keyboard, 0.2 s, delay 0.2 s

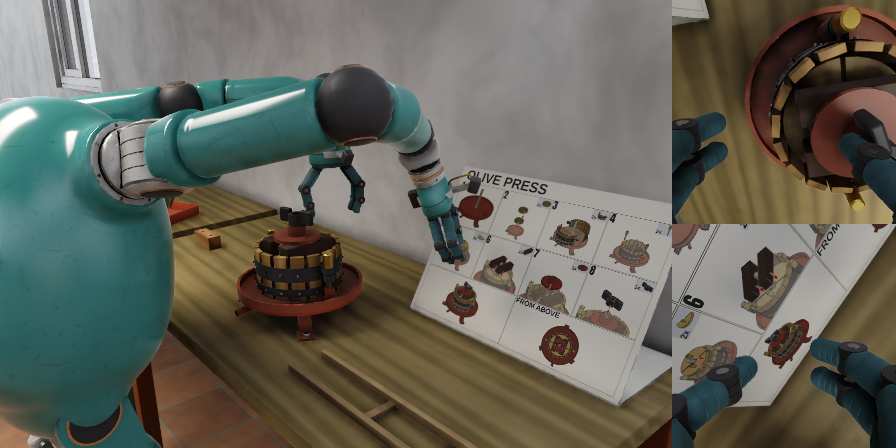R 210 364 1003, 38 91 15, -27 26 -93, 37, tips 0 -28 145, 12 26 147, -12 27 147. L -18 322 1146, 0 100 0, -91 0 -42, 80, tips 0 48 146, 12 -49 147, -12 -49 147. Base. Camera 1338, -1 30 95, 100 3 0

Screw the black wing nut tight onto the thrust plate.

L> a7 s6
